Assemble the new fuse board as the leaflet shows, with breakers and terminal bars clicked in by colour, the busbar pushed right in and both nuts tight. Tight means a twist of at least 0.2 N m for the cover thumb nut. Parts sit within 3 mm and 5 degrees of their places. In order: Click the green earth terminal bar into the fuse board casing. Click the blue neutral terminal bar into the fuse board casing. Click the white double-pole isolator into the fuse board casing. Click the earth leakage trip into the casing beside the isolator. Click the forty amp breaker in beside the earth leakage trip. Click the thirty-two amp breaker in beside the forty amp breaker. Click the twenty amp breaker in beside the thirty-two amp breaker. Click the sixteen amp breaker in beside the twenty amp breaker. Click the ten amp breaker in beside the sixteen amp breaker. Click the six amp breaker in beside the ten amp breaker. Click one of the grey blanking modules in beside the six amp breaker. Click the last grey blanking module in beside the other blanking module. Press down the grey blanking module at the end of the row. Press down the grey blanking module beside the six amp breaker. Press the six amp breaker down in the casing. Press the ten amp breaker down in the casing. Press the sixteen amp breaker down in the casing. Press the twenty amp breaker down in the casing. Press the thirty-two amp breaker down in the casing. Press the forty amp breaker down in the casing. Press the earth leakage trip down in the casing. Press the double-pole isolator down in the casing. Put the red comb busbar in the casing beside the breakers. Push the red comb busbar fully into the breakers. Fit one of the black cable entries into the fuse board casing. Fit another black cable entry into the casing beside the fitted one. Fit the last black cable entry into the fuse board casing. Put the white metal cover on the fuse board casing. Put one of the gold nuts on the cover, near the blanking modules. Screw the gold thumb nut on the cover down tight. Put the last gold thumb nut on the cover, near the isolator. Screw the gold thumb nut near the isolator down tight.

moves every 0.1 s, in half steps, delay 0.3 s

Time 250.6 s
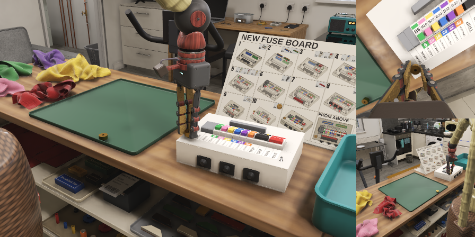C525 R509596447500600500529500404023e432460424

R496500501498628500500
R496500501498628500500
R496500501498628500500
R496500501498628500500
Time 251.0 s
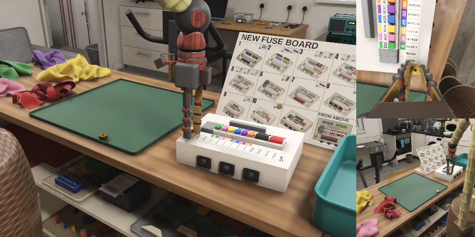C525 R509596447500600501444500417023e432460424

R496500501498626500500
R496500501500626500500
R496500501500628500500
R496500501500628500500
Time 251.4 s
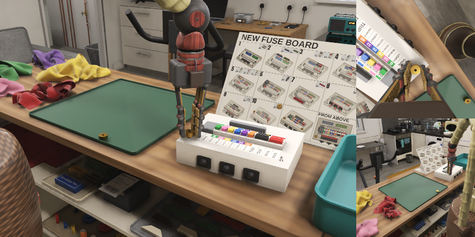C525 R509596447500600500400500491023e432460424

R496500501498620500500
R498500502498578500500
R498500502500534500500
hold
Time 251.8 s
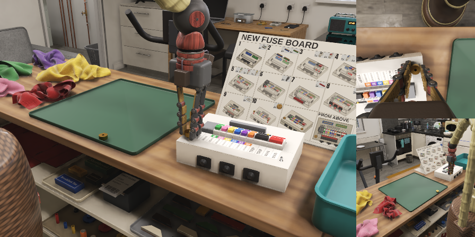C525 R509596447500600500430500571023e432460424

hold
R496500501500498500510
R496500501500498500509
hold
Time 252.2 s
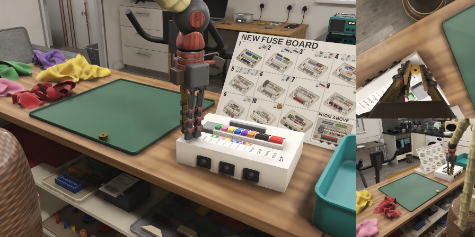C525 R509596447500600500450500586023e432460424

hold
hold
R498498500500500500500
R498496500500492500500
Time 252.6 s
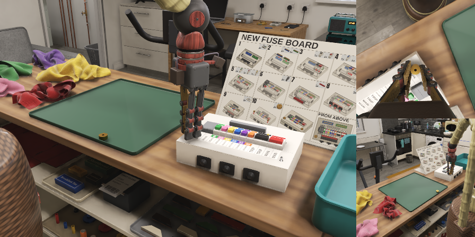C525 R509597447500600500449500586024e432460424

R498496500500452500500
R496496499502406500500
R496496499502378500500
R497496497502372500500
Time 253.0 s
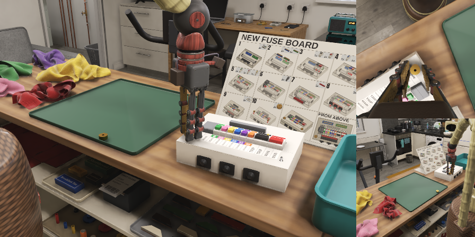C525 R509597448500600500439500579032e432460424

R498498500500372500500
R498498500500374500500
R498498500502374500500
R498496498502374500500
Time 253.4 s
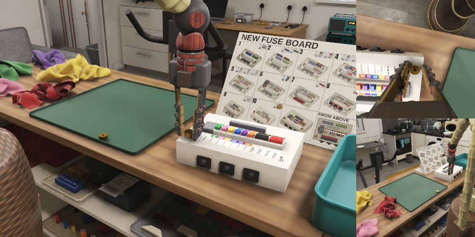C525 R509597447500600500401500515032e432460424

R498496498502374500500
R498496500500372500500
R498498500500372500500
R498498500502372500500
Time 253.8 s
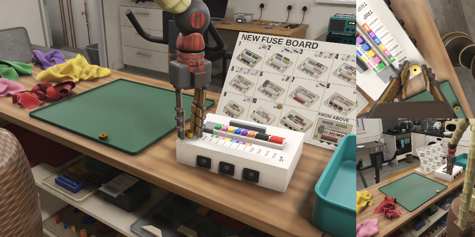C525 R509597447500600500426500433032e432460424

R498498500502374500500
R498496500502374500500
R498496500500374500500
R498496500500372500500
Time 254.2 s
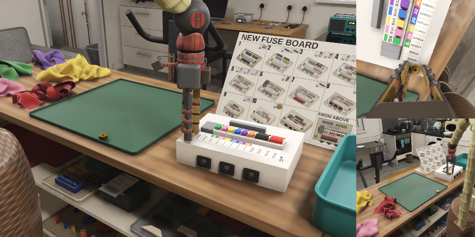C525 R509597447500600500517500401032e432460424

R498496502502372500500
R498496502502374500500
R498498502502374498500
R498498502500374498500
